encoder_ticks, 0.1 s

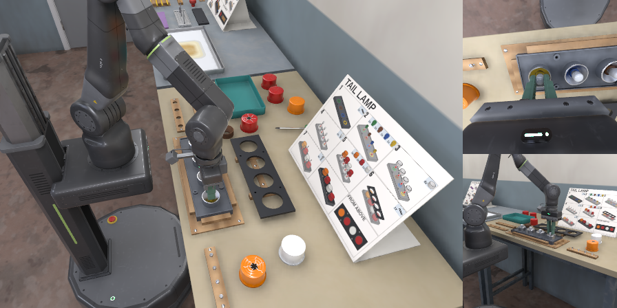R joints 39 30 103 0 47 -39, 330 -306 60, 0 0 -100, 1 100 0, 15. Torso joints 446. Base. Camera 236 -892 760, 18 70 -69, 97 -25 0
2496,2387,3218,2046,2585,1605,15,446,0,0,2048

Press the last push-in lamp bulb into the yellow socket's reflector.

2496,2395,3221,2047,2575,1605,0,446,0,0,2048
